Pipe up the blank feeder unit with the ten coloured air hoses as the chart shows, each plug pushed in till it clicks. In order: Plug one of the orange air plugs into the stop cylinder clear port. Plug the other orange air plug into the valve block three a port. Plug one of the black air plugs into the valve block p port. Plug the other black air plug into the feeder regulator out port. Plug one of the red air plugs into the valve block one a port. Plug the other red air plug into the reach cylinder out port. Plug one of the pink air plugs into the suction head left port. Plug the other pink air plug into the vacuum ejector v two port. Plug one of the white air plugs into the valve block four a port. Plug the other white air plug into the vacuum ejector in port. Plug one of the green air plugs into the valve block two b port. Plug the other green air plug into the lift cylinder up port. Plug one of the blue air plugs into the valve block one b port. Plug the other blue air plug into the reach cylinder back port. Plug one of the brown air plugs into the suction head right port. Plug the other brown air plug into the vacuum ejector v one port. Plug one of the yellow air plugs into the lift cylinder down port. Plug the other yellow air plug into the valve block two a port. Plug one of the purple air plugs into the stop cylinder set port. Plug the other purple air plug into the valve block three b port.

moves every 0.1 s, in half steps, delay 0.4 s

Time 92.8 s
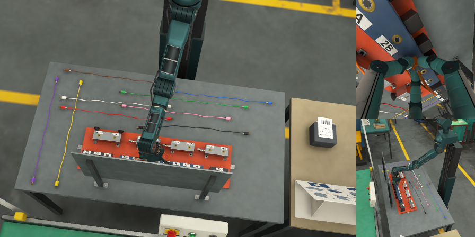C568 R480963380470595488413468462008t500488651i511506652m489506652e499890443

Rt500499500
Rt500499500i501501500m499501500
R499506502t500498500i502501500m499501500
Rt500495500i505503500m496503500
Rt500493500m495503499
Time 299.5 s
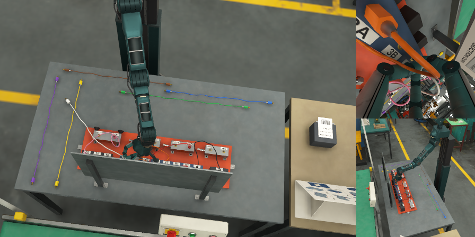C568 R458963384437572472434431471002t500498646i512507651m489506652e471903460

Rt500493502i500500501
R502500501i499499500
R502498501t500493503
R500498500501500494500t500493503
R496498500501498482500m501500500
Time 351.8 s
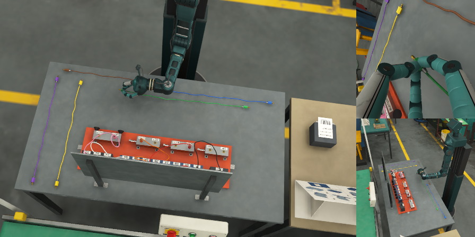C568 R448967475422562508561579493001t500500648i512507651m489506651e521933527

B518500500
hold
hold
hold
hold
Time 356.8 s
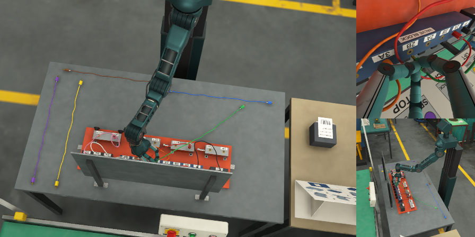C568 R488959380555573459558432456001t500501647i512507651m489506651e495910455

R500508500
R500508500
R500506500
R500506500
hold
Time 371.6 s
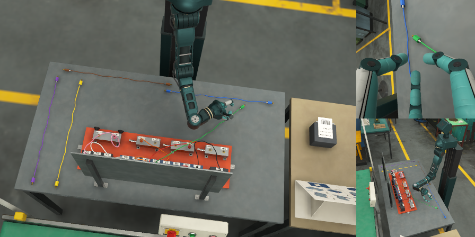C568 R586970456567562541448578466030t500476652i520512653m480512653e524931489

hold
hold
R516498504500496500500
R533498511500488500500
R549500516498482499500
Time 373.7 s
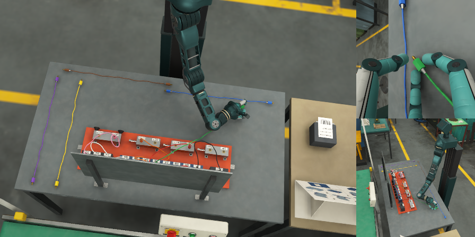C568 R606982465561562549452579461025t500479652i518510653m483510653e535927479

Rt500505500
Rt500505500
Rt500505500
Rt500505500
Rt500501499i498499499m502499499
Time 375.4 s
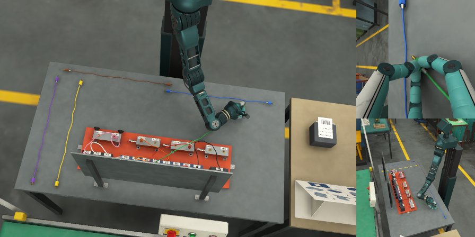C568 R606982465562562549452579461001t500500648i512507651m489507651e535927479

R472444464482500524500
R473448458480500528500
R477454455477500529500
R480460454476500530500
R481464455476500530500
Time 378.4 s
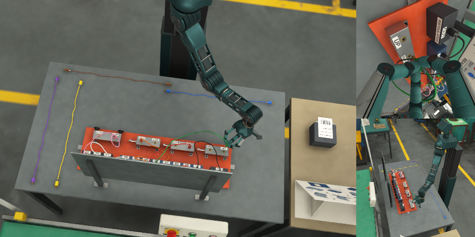C568 R580959402448575459441434454001t500500648i512507651m489507651e556913467

hold
hold
R498506499504502497500
R497512496505504498500
R497512496
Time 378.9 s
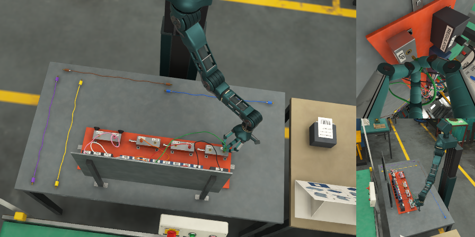C568 R580966401446572457443431455001t500500648i512507651m489507651e557913467

R499510497
R500508500
R500506500
R500506500
R500506500
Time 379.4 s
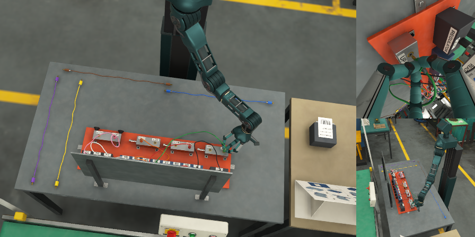C568 R580969400446574460442433455001t500500648i512507651m489507651e557912465

hold
hold
hold
R498504499
R498508499
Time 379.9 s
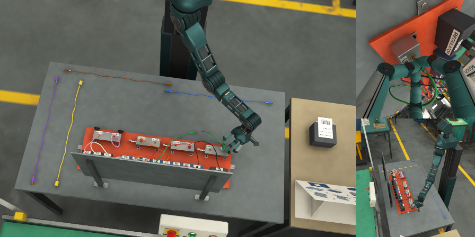C568 R580970400446574459442433455001t500500648i512507651m489507651e557911465

R498512499
R498512499503500499500
R498510499
hold
R498504499500500500500
R500500500
hold
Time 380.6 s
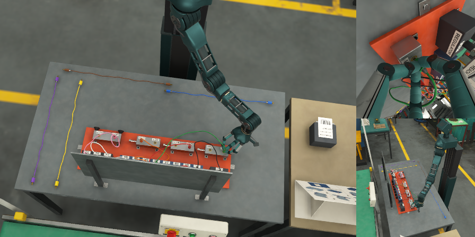C568 R580971400446574460442433454001t500500647i512507651m489507651e557911465

hold
Rt500514490
Rt500506495i480489486m520488486
Rt500491501i494497496m506497496
Rt500482504i505503501m495503501
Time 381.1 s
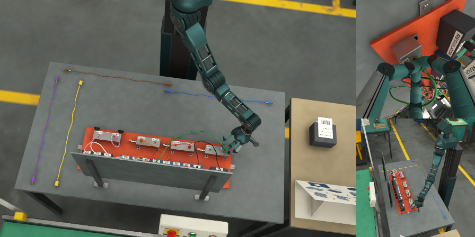C568 R580971400446574460442433454001t500500647i512507651m489507651e557911465

Rt500480505i507504502m493504502
Ri508505502m492505502
Ri505503501
Rt500493502i501501500m498501500
Rt500493503m501500500
R500500500t500492503
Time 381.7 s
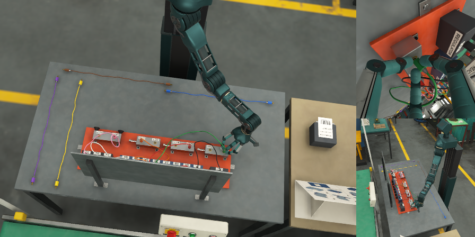C568 R580971400446574460442433454020t500485650i517510652m483510652e557911465

R500498500503500499500t500491504
R498498499507500492500t500491504
R495498497511500483500t500491503
R490498494517498477500t500492503
R488498493519498474500
R488498493519500474500t500494502
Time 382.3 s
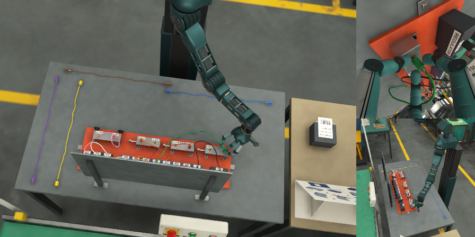C568 R580970400447575461441434454024t500481652i519511652m482511653e557911464

R490500494517500477500
R492500493515500481500
R494498494513500484500t500498500
R497498496508500490500t500500501
R498500499t500504499
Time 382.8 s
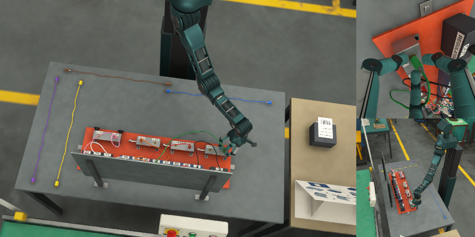C568 R578969399465589472429455445028t500476654i519511652m482510653e549912460

Rt500505498
Rt500507498i498499500m503499500
Rt500507499i496498500m504497500
hold
Rt500505500i496498500m505497500
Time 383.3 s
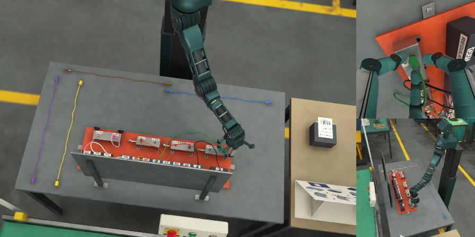C568 R577970398474594479426466442028t500476654i519511652m482510653e547911458

Rt500505500i496498500m505497500
Rt500500499i496498500m505497500
Rt500499499i496498500m501499499
Rt500506498i495497498m506496497
Rt500516493i483490489m518490488
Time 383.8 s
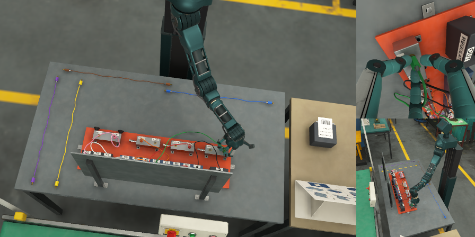C568 R577969398474594479426466442015t500484653i514508652m487508653e547911458

Rt500524488i474485481m527484480
Rt500519490i479488485m523487484
R498502499501500498500t500519489i478487484m524486483
R497504498502500497500t500521487i475486481m526485480
R497508498t500519489i478487484m524486483
R497514498t500521488i475486482m526485481
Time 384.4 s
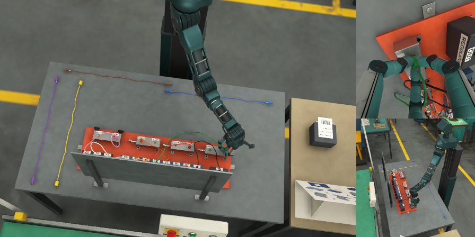C568 R577970399474594479426466442009t500487652i511506652m490506652e547911458

R495518497t500523486i473484479m529483477
R496522495t500524485i472484477m530483476
R496524495
R495526497
hold
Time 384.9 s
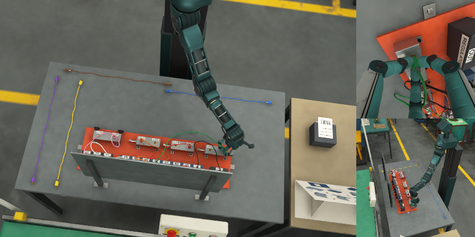C568 R577970399475595480425468441008t500487652i511506652m490506652e547911457

hold
R495512497
R495504497
R497500498
R498496499
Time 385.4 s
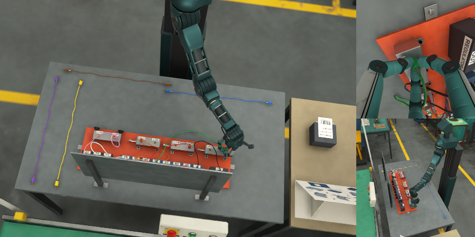C568 R577971399476595480425468442008t500487651i511506651m490506652e547911457

R498494499
hold
hold
R498502499
R497508498t500524486i472484479
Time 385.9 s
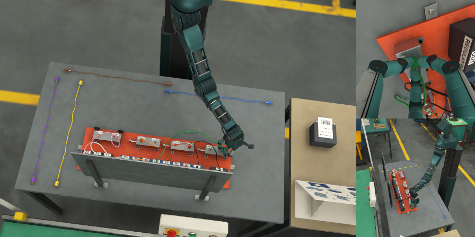C568 R577971399475595481425468441008t500487651i511506651m490506652e547911458

Rt500517490i480488485m522487484
Rt500503497i494497496m506497495
Rt500493501i506503501m494504501
Rt500492501i507504501m492505501
R498506499t500492502i508505502m491505502
Rt500492503i504503501m495503501
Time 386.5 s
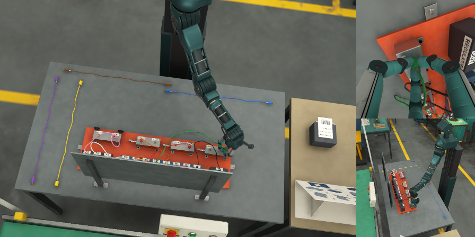C568 R577971399475595480425468442009t500486651i511507651m490506652e547911457

Rt500491503i501501500m499501500
hold
Rt500490504
hold
Rt500490504
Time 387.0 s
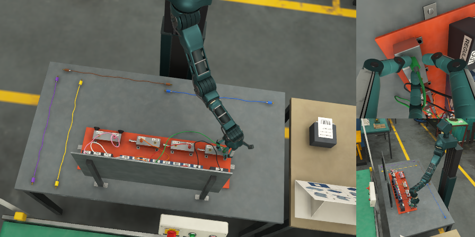C568 R577971398475595480425468442024t500482651i518511652m481511653e547911457

Rt500489504
R503504502t500486504i502501500m498501500
R506488506t500485504
R512466511t500485504
R519438515
R521418516498500499500t500505499
R516420516488500493500t500509498
R510434515477498487500t500509498
R507444513473494483500
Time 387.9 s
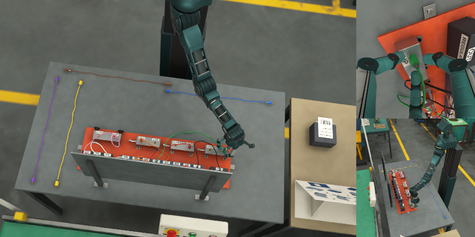C568 R579966399475595480425468442036t500467655i520512652m480512653e548911458

R508448511472492480500
R507450513470488479500
R509448517471486482500
R519454536476482482500
R531466559480476482500
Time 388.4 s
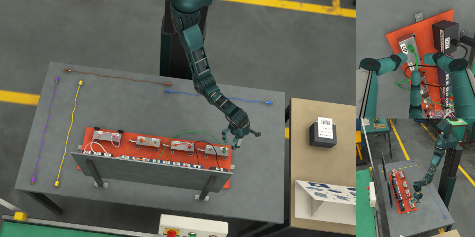C568 R583947403486592464424467445031t500476653i520512652m480512653e545917466

R541488578488470484500
R547506588495464488500
R547520588499462493500
R543526583502462497500
R540526580504462497500
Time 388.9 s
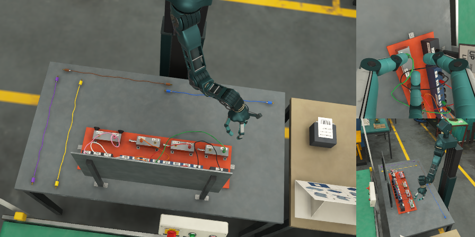C568 R588936410508583445426467441031t500476653i520512652m480512653e542923475

R540526577502460497500
R539526574502460497500
R538526571501462498500
R538526571501462498500
R538526571500462496500
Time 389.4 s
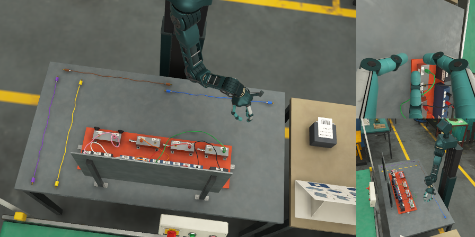C568 R601941435533581452451471418031t500476653i520512652m480512653e538929489

R538526571497464489500
R536528571494466485500
R538534571492466482500
R540542568490468481500
R542562553492468482500
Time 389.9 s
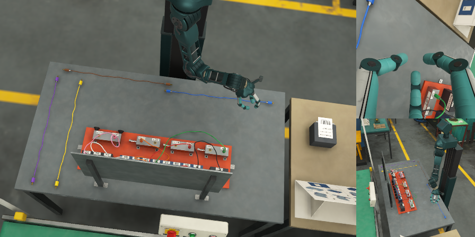C568 R612948455551579466482471406031t500476653i520512652m480512653e535931495

R542580535492468482500
R541586513493474484500
R536580497495480488500
R530562491
R522542494499496497500
